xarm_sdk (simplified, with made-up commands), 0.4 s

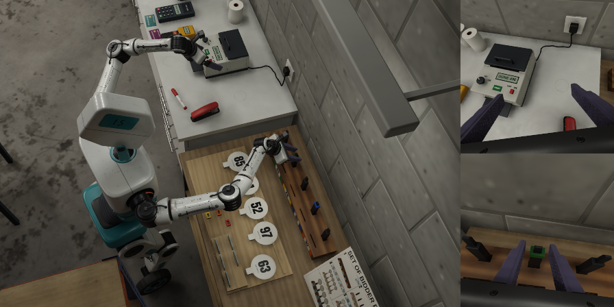R 772 -233 144, 69 -16 -71, -24 -97 -1, 44. L 616 290 359, 61 9 -79, 15 -99 0, 128. Base. Camera -86 -936 2058, 27 39 -88, 86 -51 4
right.set_servo_cartesian([772.4, -233.0, 144.1, -179.5, -45.2, -14.0])
right.set_gripper_position(293)
left.set_servo_cartesian([616.4, 289.8, 359.2, -179.8, -38.2, 8.2])
left.set_gripper_position(850)
base.move(0.0, 0.0, 0.0)

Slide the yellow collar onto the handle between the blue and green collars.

right.set_servo_cartesian([736.8, -225.8, 207.7, -179.7, -49.4, -12.6])
left.set_servo_cartesian([564.1, 236.9, 324.7, -179.8, -40.0, 14.4])
left.set_gripper_position(544)
base.move(0.0, -0.1, 0.0)
